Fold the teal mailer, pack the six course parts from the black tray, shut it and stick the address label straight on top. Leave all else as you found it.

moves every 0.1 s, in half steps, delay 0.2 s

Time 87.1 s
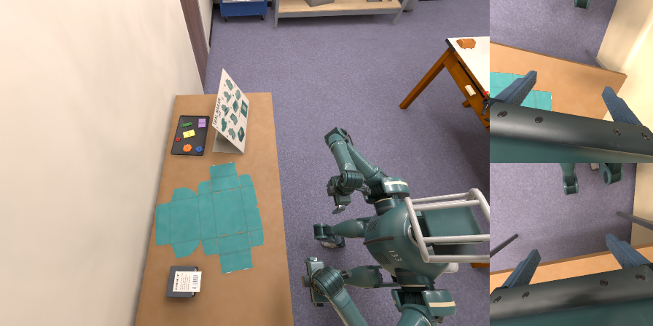C562 R586726327500600500502500400110e597706392 L550718247500600500503500400110e593696196

hold
E490496
E465485
E432471
E401458
E383450
E383450
E403459
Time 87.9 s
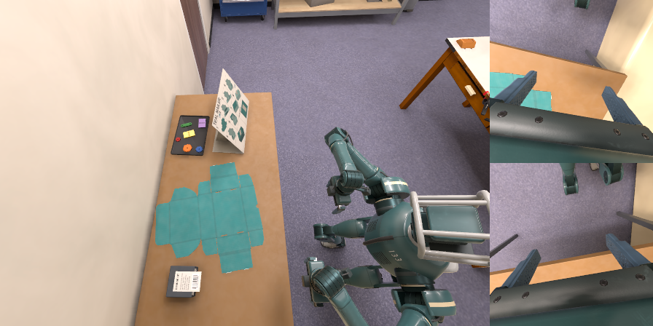C562 R586726327500600500502500400110e597706392 L550718247500600500503500400110e593696196

E437474
hold
hold
hold
hold
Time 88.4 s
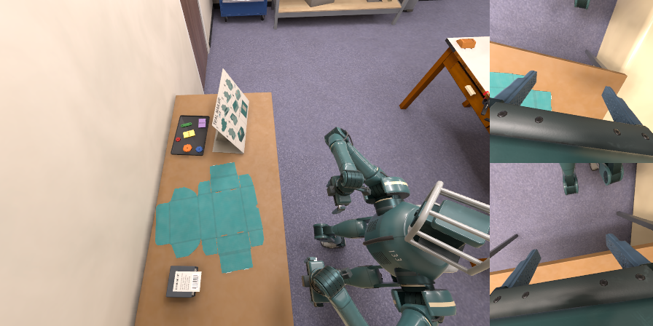C562 R586726327500600500502500400110e597706392 L550718247500600500503500400110e593696196

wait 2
E501500
E516510
E544528
E579550
E609569
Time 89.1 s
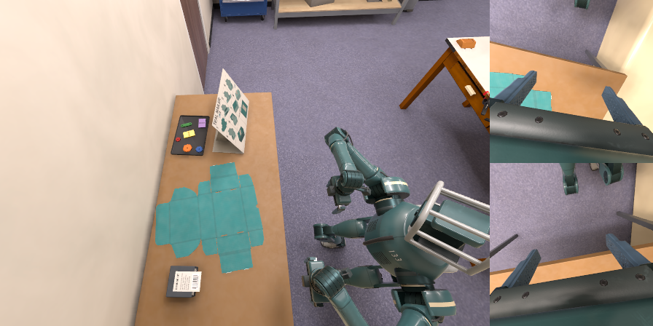C562 R586726327500600500502500400110e597706392 L550718247500600500503500400110e593696196

E625579
E623578
E603566
E567543
hold
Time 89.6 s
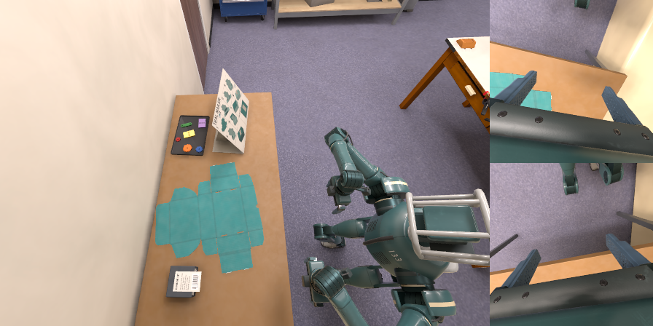C562 R586726327500600500502500400110e597706392 L550718247500600500503500400110e593696196

hold
hold
hold
hold
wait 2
R500496500 L500496500
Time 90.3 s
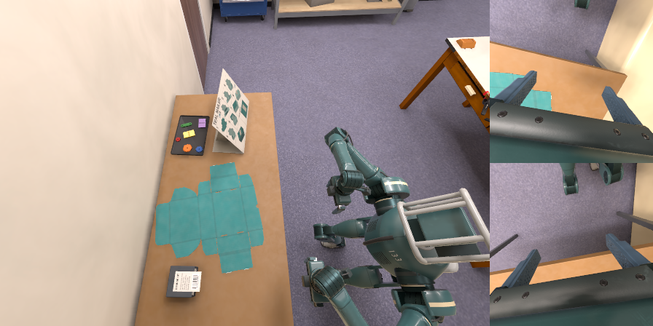C562 R586726327500600500502500400110e597706392 L550718247500600500503500400110e593696196

R500488500e500488500 L500488500e500488500
R500476500e500474500 L500476500e500474500
R500466500e500464500 L500464500e500464498
R500456500e500458500 L500456500e500458500
R500448500e500452498 L500448500e500452504
R500446500e500452496 L500446500e500452504
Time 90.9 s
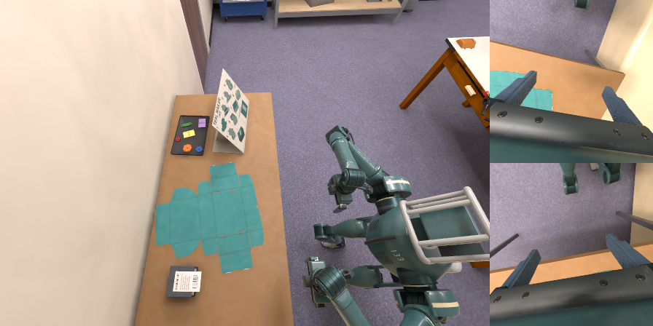C562 R586720327500600500502500400110e597699392 L550712247500600500503500400110e593689197

R500452500e500454498 L500452500e500454502
R500458500e500458500 L500458500e500456500
R500458500e500458500 L500458500e500458500
R500460500e500458500 L500458500e500458500
R500458500e500458500 L500458500e500458500
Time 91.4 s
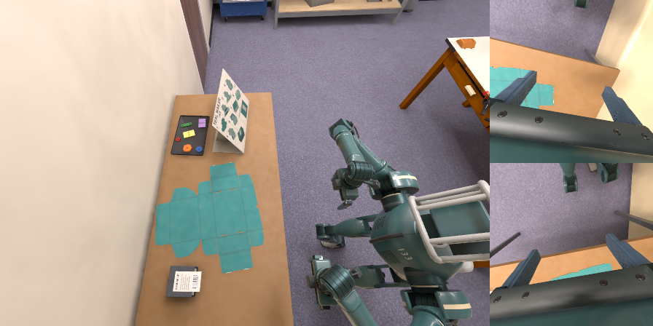C562 R586707327500600500502500400110e597687391 L550699247501600500503500400110e593677197

R500460500e500460500 L500460500e500458500
R500458500e500458500 L500458500e500458500
R500460500e500458500 L500460500e500458500
R500458500e500458500 L500460500e500460500
R500462500e500460500 L500462500e500460500
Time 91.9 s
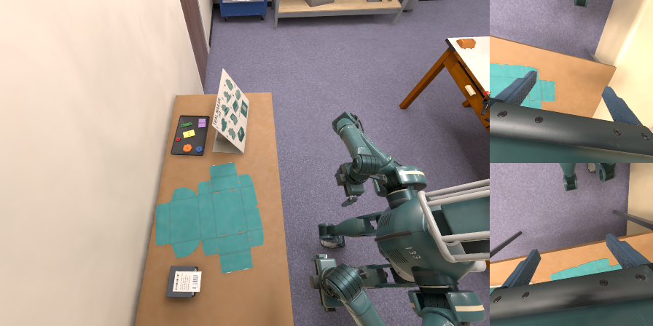C562 R586696327500600500502500400110e597676391 L550688247500600500503500400110e594666197

R500460500e500460500 L500460500e500460500
R500462500e500460500 L500460500e500460500
R500458500e500460500 L500458500e500460500
R500460500e500460500 L500460500e500460500
R500462500e500460500 L500462500e500460500
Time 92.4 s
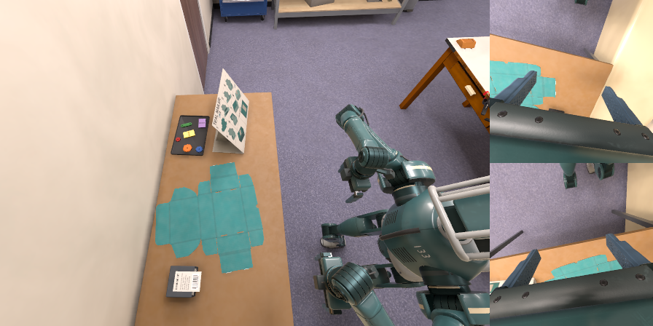C562 R586685327500600500502500400110e597665391 L550677247500600500503500400110e594655197

R500462500e500460500 L500462500e500460500
R500462500e500462500 L500462500e498462500
R500468500e500464502 L500468500e498464496
R500480500e500472504 L500480500e498472494
R500492500 L500492500
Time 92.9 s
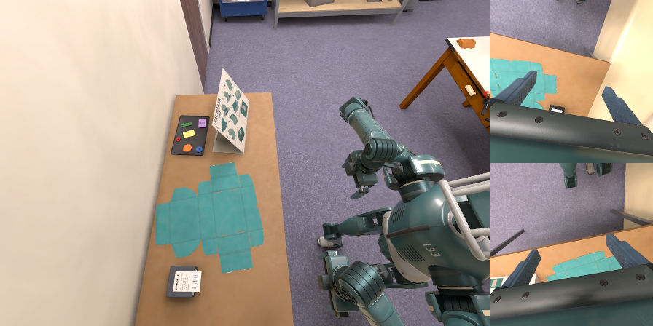C562 R586674327500600500502500400110e597655392 L550667247500600500503500400110e593645197

R500498500
hold
hold
hold
hold
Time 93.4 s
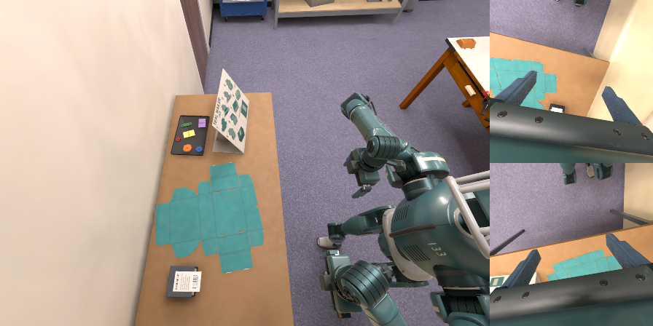C562 R586673327500600500502500400110e597654392 L550666247500600500503500400110e593644196

B505499499
B515496497
B527492495
B539489493
B548487492
B556485490
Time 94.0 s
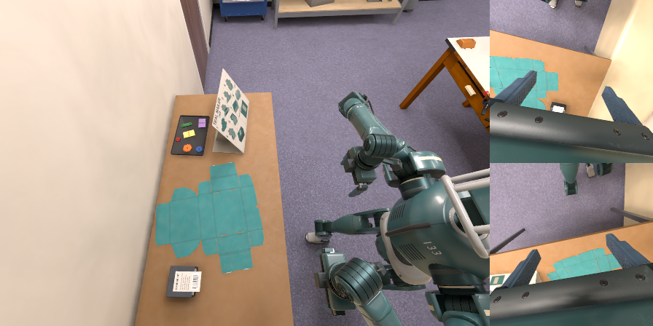C562 R579673329500600500501500400110e588654395 L542665250500600500502500400110e582644200

B561483489
B565482488
B565482488
B563482488
B559483489
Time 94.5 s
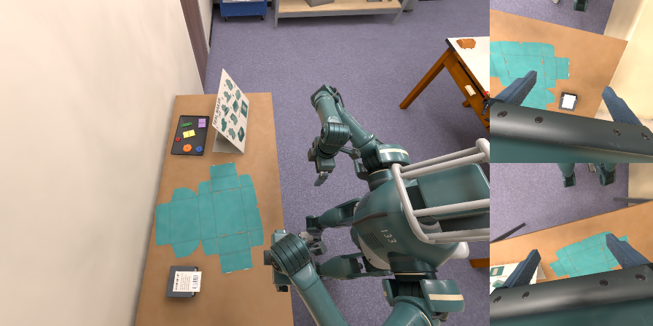C562 R549673340500600500497500400110e560654406 L510666263500600500498500400110e547644211

L502498500 B553485490
B546487492
B537490493
B526493495
B514496497
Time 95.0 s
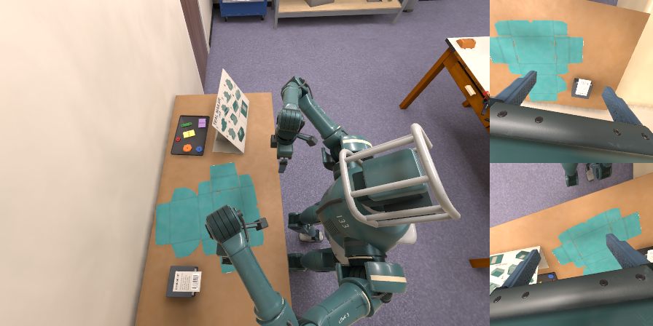C562 R523673352500600500494500400110e538654417 L480666276501600500495500400110e517644222

hold
hold
hold
hold
hold
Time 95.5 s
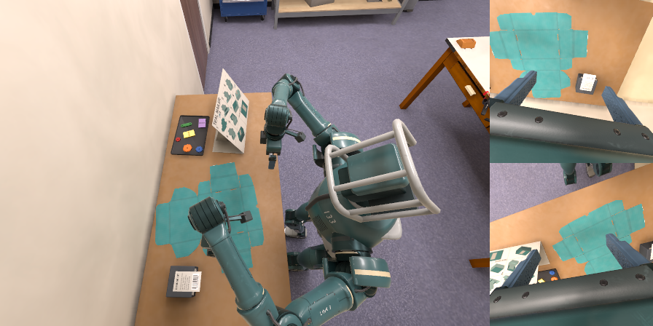C562 R519673354500600500493500400110e535654418 L475665279500600500494500400110e514644224

hold
hold
R465538510500516500460e517500513 L494530498502462500460e505502486
R429576520500532500460e529496522 L486560497504424502460e504510474
R413594527500540500460e519506519 L480576495506408502460e502520470
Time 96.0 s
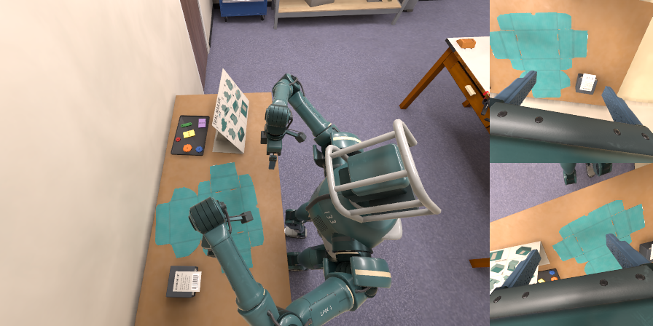C562 R518674354500600500492500400110e536654419 L475666279500600500496500400110e514644223

R413594527500540500460e499522510 L482574497506408502500e500522472
R413596525500540502460e486536505 L484574495506408502460e501522476
R411596525500540502460e480538499 L482572495506406502460e501520478
R411596525500540502460e476538493 L482574495506406502460e499520482
R411596525500540502460e473538490 L484574497506406502460e499518484
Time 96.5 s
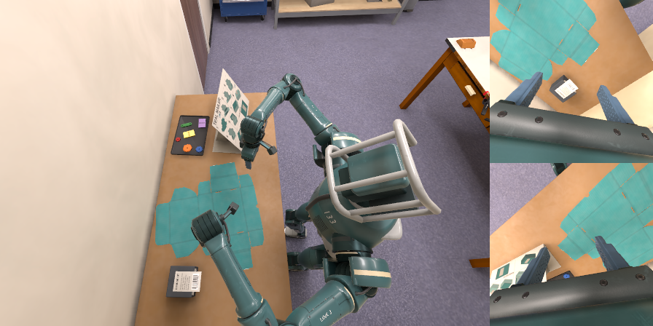C562 R496698361500600500458500409068e536659421 L471685278497600504571505429083e514649216

R411596525500540502460 L484574497506406502460e499518488
R411596525500540502460 L484576497506406502460e496518492
R413594525500540502464e465548476 L482582495504408500460e492520498
R411596523500540502500e462550468 L482592495504406498460e488524503
R411596523500542502500 L480604495504406496466
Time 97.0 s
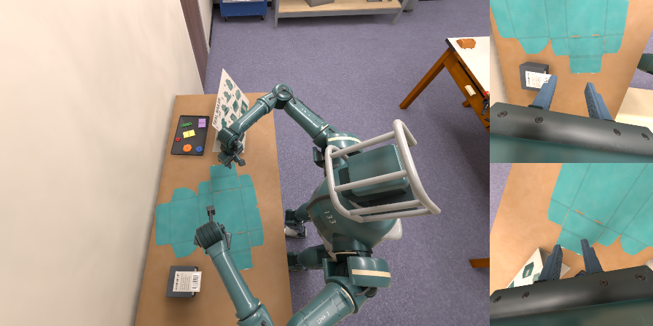C562 R473722368500600500428500430023e527670417 L466705277493600504600507506038e513654214

R411594525500540502500 L480608495504406496500
R411594525500540502500 L480610495502406496500
R413594523500540502500 L480608495502408496500
R421584521500536504500 L482598497502418496500
R429574518500532506500 L484586497502428496500
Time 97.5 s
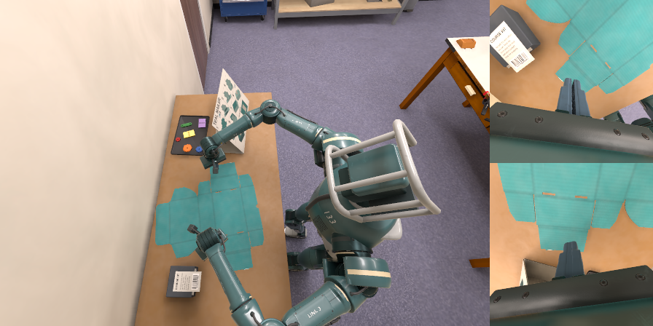C562 R450747374501600500408501460000e516683403 L461733275495600500561503579000e508664217

R441560516500526506500 L486582497502430498500e485532521
R466536508 L484594495504420498500
R488512501500504502500 L484592497504422496500
R498502500500502502500 L490556497502452498500
L496516500500484500500
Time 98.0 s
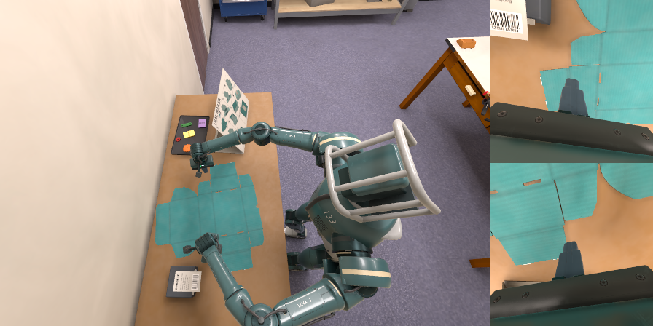C562 R437761378499600500402499481000e510692388 L457757274499600500495500600000e504675223

hold
hold
R499550490500502506500 L502536492
R499596482501504512500 L503570484500502500500
R501600484501502512500 L503584480
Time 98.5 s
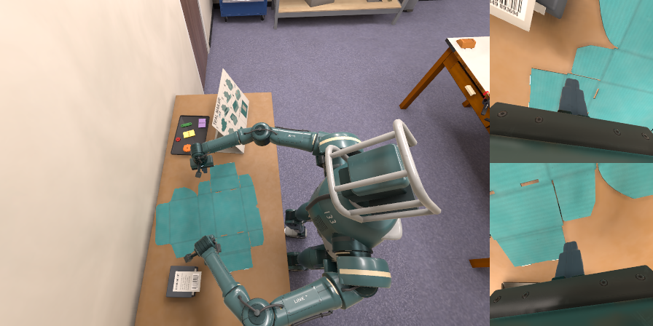C562 R436765378496600500402496482000e511693388 L456764274500600500481500598000e503678224

R500566492501502510500 L501574484
R500532498 L502556492
L500542498
L496524500
L496524500
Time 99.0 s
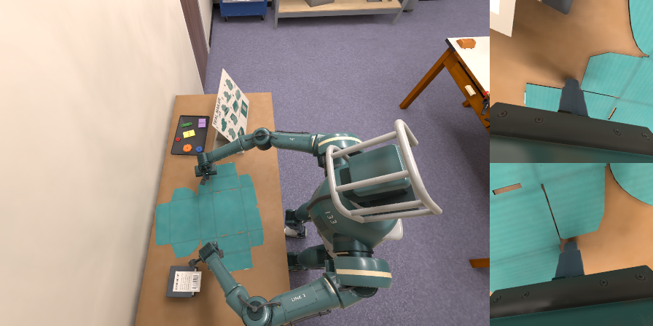C562 R436778376489599501402490484000e512700387 L457780270500600500482500598000e503687225

hold
hold
R508512498500500496500 L502512506
R516504493500500492500 L506504508500502502500
R533502484499504484500 L510502501500506502500
